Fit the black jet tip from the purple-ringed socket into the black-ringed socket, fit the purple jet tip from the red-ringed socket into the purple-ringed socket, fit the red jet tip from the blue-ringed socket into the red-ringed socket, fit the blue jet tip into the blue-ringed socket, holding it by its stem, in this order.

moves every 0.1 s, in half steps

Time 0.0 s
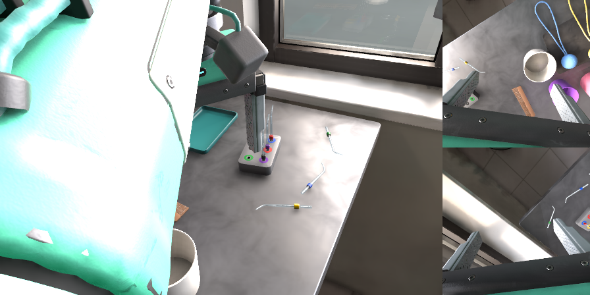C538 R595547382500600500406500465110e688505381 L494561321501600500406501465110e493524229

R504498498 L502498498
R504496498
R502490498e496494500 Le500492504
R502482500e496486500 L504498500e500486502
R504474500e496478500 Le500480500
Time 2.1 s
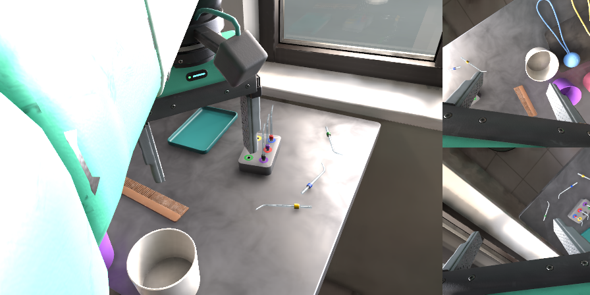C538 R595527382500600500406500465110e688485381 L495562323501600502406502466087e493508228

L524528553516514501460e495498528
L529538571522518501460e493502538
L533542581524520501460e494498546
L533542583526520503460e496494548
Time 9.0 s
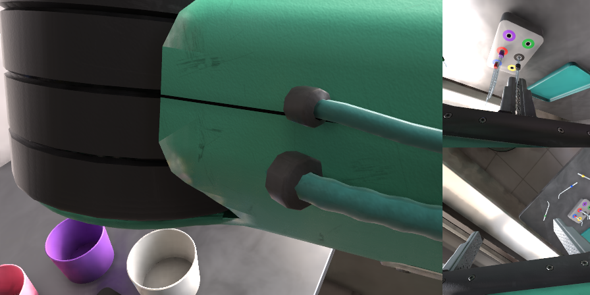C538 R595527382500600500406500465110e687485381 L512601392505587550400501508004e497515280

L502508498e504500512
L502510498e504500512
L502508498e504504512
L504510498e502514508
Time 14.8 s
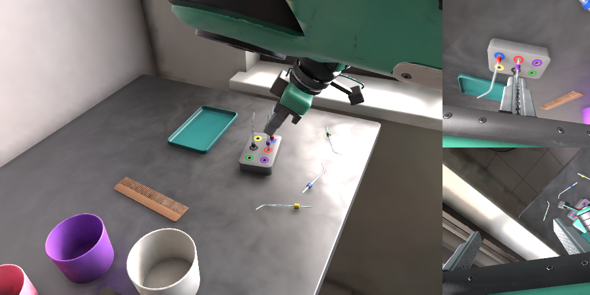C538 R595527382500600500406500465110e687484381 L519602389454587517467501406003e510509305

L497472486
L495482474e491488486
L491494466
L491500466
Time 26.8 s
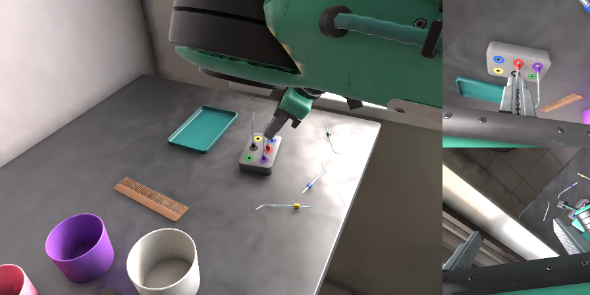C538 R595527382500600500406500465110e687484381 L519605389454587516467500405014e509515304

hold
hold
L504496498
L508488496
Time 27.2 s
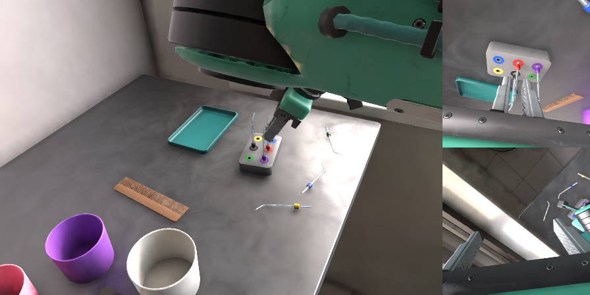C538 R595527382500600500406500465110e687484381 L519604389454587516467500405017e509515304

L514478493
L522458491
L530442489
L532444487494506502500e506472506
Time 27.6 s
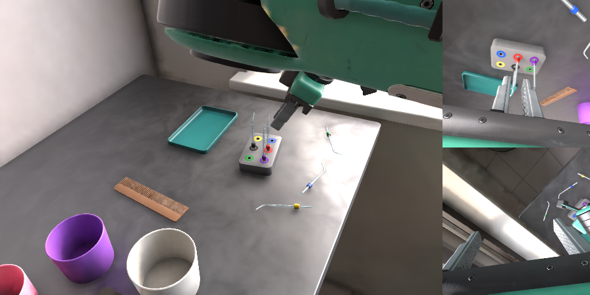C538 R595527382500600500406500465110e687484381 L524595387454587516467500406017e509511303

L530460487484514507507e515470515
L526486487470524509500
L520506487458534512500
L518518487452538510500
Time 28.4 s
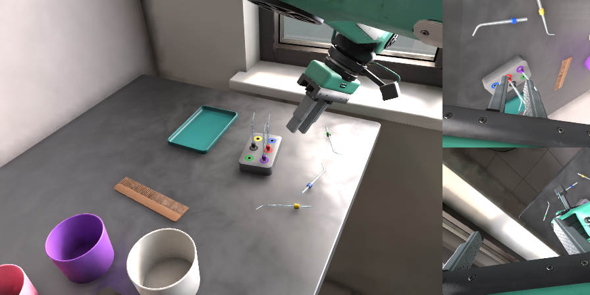C538 R595527382500600500406500465110e687484381 L532599381446584489430448451024e519508315

L517520485448538500500
L518520487448538498500
L517520485448536494500
L517520485448534490500
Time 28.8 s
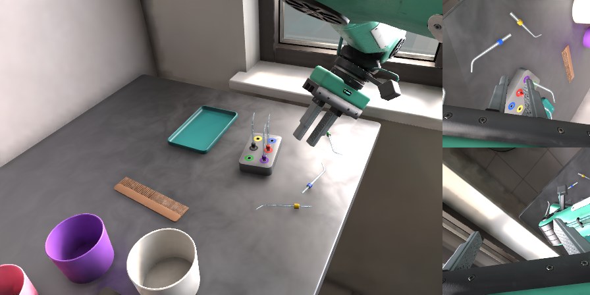C538 R595527382500600500406500465110e687484381 L535603379444578472420440495024e527512323

L517520485448534490500
L517520485447534488500e541528530
L519520485447532484500
L517520485447530482500
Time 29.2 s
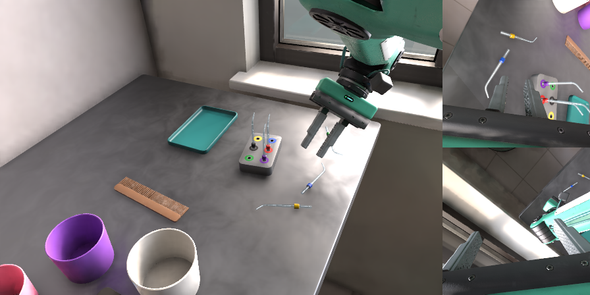C538 R595527382500600500406500465110e687484381 L539608376443570457418456537024e534517329

L517522485445530480500
L517520485447528478500
L517520485449526478500
L514514487459520482500e537534517
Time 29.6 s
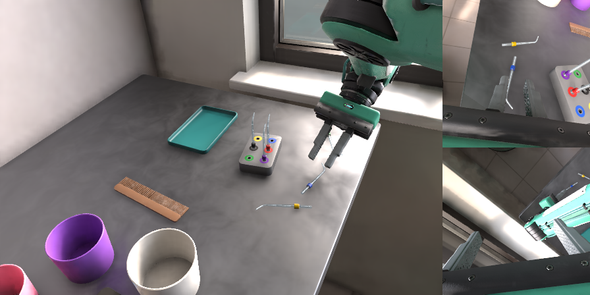C538 R595527382500600500406500465110e687484381 L542613373444560443424489564024e542526333

L510510490471514485500e529524513
L506504494486508491500
hold
hold
hold
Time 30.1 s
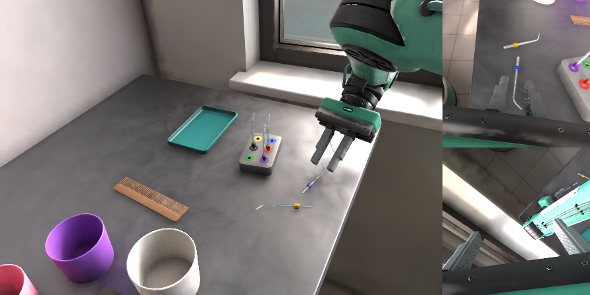C538 R595527382500600500406500465110e687484381 L543614373445558440427500568024e544529334

hold
L500500498
L498504496
L498508494498498502500
L498510492
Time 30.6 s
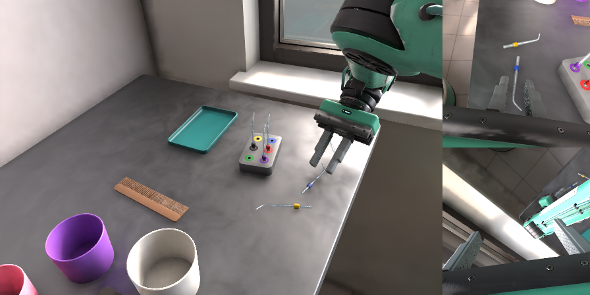C538 R595527382500600500406500465110e687484381 L542616372445557439426500567024e545530334

L498508494
L498506496
L500506498
L502506498
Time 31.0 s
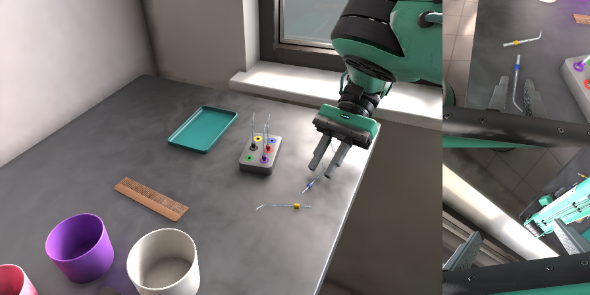C538 R595527382500600500406500465110e687484381 L542618372445557439426500567024e545532334

L502506498
L502506498
L502506498
L502498498
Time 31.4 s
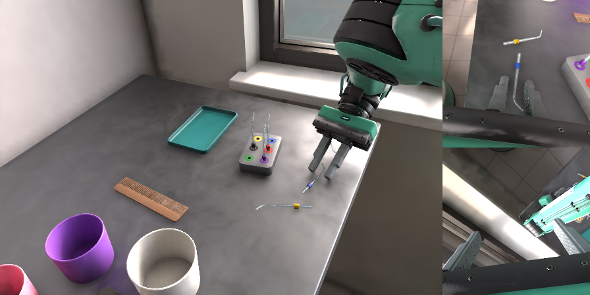C538 R595527382500600500406500465110e687484381 L542619372445557439426500567024e546533334

hold
hold
hold
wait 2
L502498498500500500476
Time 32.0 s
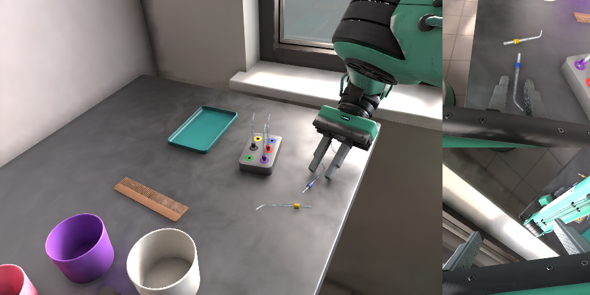C538 R595527382500600500406500465110e687484381 L542619372445557439426500567024e545533334

hold
hold
hold
hold
hold
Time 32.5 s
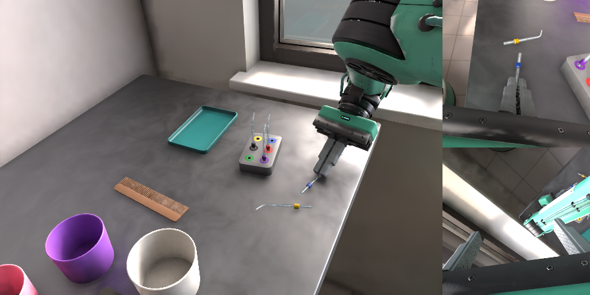C538 R595527382500600500406500465110e687484381 L542619372445557439426500567003e545533334

L500486498502500500500
L500472498504498502500
L500458500510492508500
L498450504521484517500
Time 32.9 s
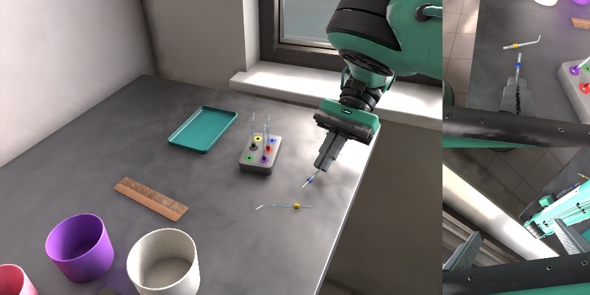C538 R595527382500600500406500465110e687484381 L542614372445558440425496565003e543529333

L496448510533476525500
L496452512539470531500e492462496
L494454512543466532500e492464496
L495456514545464532500e492466496
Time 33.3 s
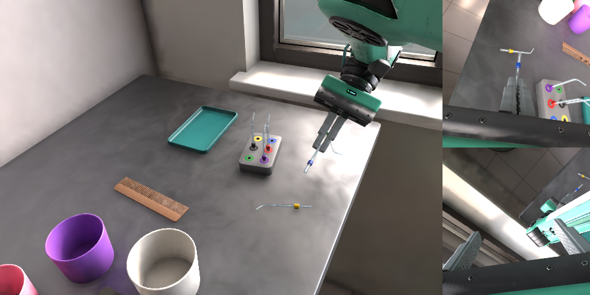C538 R595527382500600500406500465110e687485381 L541604375444562445417463543003e540520332

L495458514545464530500
L495462516545464530500
L493474518545464528500
L491482522545462528500
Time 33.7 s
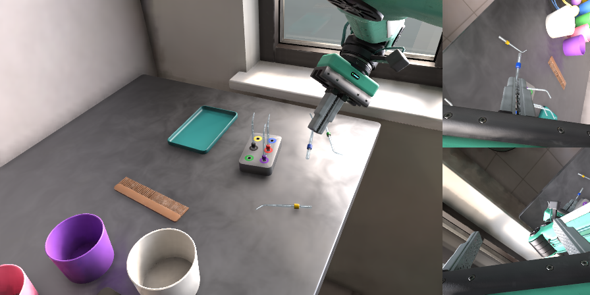C538 R595527382500600500406500465110e687484381 L539596379443567451423437503003e537514330

L491490522545462528500e506492502
L491492524547462526500
L493492524547462524500
L491492524547460524500
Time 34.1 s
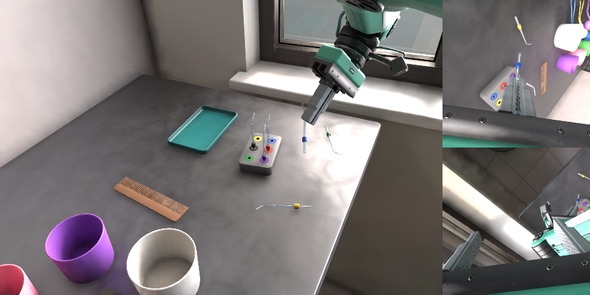C538 R595527382500600500406500465110e687484381 L537595384443571458442429459003e537512330

L491492524547460522500
L491492524547458522500e506496502
L489492524547458520500
L491492524547458518500
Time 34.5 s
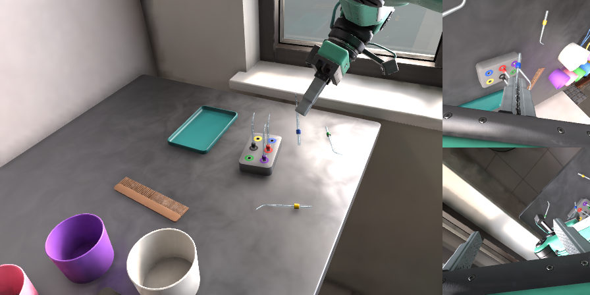C538 R595527382500600500406500465110e687484381 L534594390443574465472442423003e537511330

L491494522547458518500
L491494522547456518500
L491494524547456516500e506502504
L491492522545458514500
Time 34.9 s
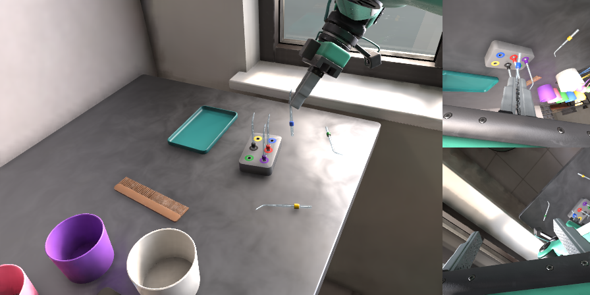C538 R595527382500600500406500465110e687484381 L532593396443578472508471404003e537511330

L487494519543460512500
L480498513538464511500
L470508501524476505500
L462518491512488504500
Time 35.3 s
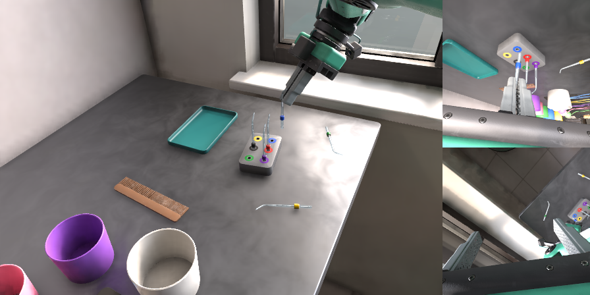C538 R595527382500600500406500465110e687484381 L527593399444580478534498406003e534511328

L472520491
L486514493502498500500
hold
L502500498
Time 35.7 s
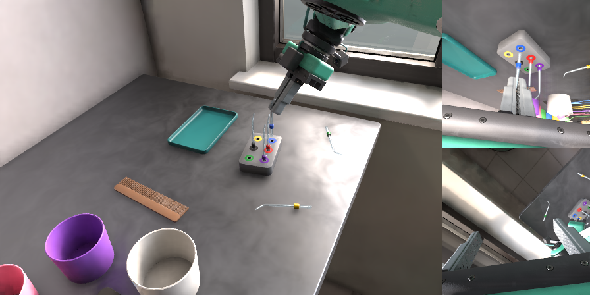C538 R595527382500600500406500465110e687484381 L523597397444580478536500407003e532513327

hold
hold
hold
L502502498
L502506496e508506506
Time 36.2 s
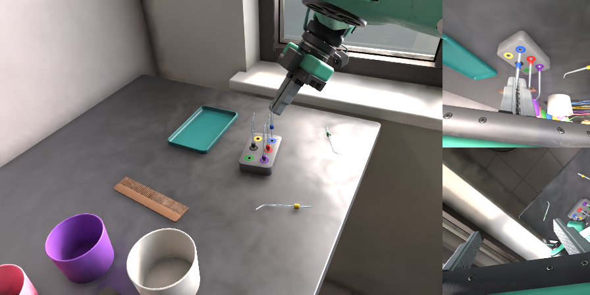C538 R595527382500600500406500465110e687484381 L523597398444580478536500407003e532514327

L502510496e510506508
L502508498
L500504498
L500502498
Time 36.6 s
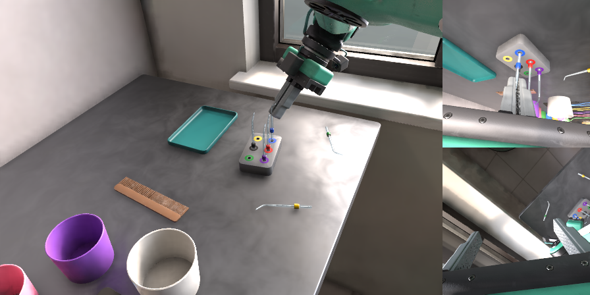C538 R595527382500600500406500465110e687484381 L523599397444580478536500407003e533514327

L502502498
L502504498
L502504498
L502504498
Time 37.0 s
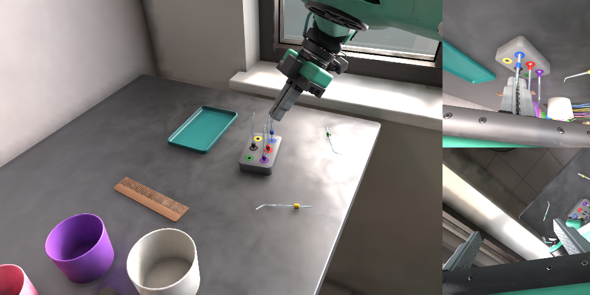C538 R595527382500600500406500465110e687484381 L523601397444580478536500407003e533515328

L502506498
L502508498
L502508498
L502508498
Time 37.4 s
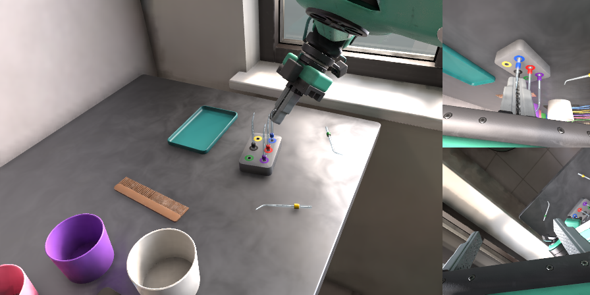C538 R595527382500600500406500465110e687484381 L523603397444580478536500407003e533516328

L502508498
L502508498
hold
L502498498
hold
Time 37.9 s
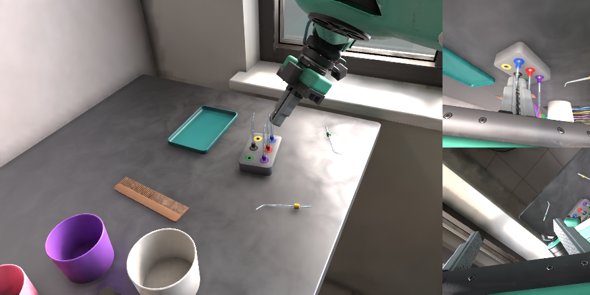C538 R595527382500600500406500465110e687484381 L523604397444580478536500407003e534518328

hold
hold
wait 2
L502498498500500500514
hold
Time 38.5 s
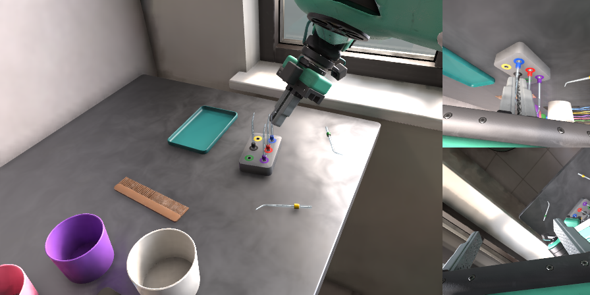C538 R595527382500600500406500465110e687484381 L523604397444580478536500407015e533518328

hold
hold
L502496498
L506488500
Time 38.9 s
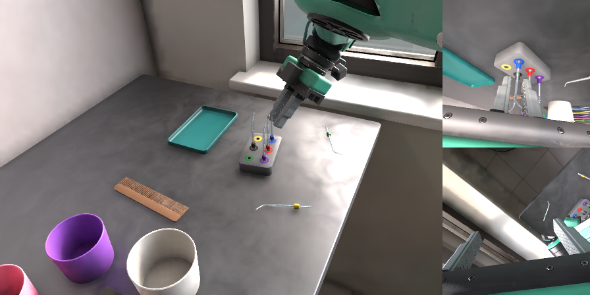C538 R595527382500600500406500465110e687484381 L523604398444580478536500407017e533518328

L514478501
L524464505
L532452509
L534438511
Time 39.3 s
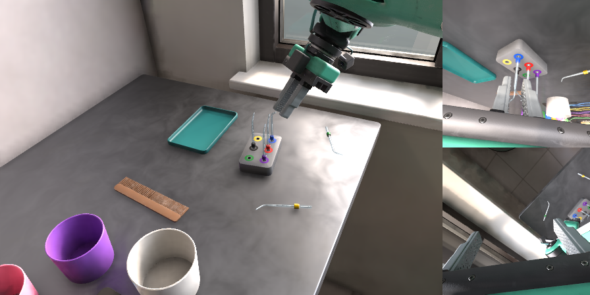C538 R595527382500600500406500465110e687484381 L527597399444580478536500407017e534514329

L534432511500500502540
L530424509500500502540e520462509
L524416507500500500540e516454503
L516426503500500500521
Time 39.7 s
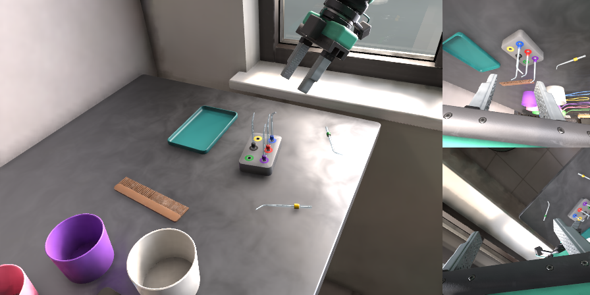C538 R595527382500600500406500465110e687484381 L533582401444580479536500407067e537505329

L512446502
L508472500
hold
L502498498
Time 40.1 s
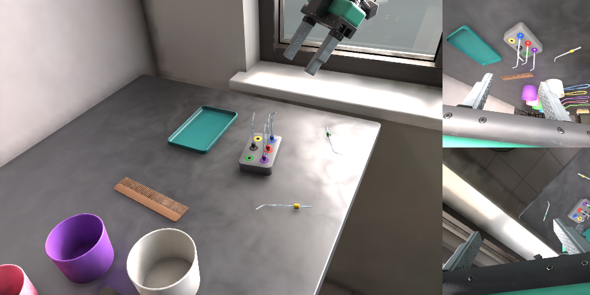C538 R595527382500600500406500465110e687484381 L535574402444580479535500407070e537501329

hold
hold
hold
hold
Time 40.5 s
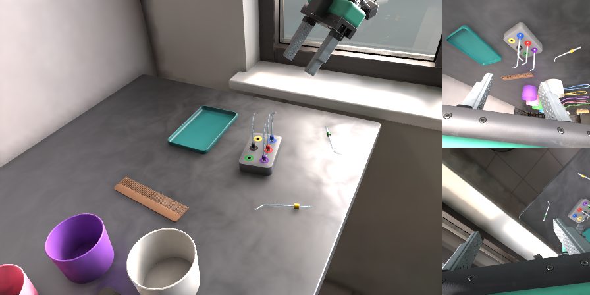C538 R595527382500600500406500465110e687484381 L535574402444580479536500407070e537501329

hold
hold
hold
hold
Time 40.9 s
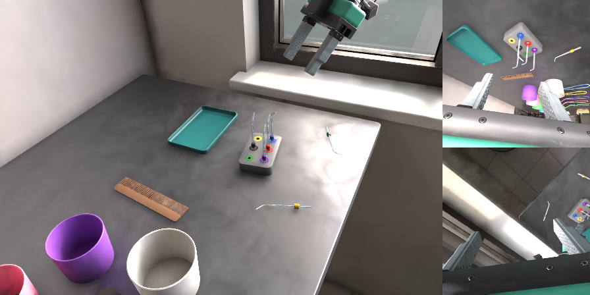C538 R595527382500600500406500465110e687484381 L535574402444580479536500407070e537501329

done
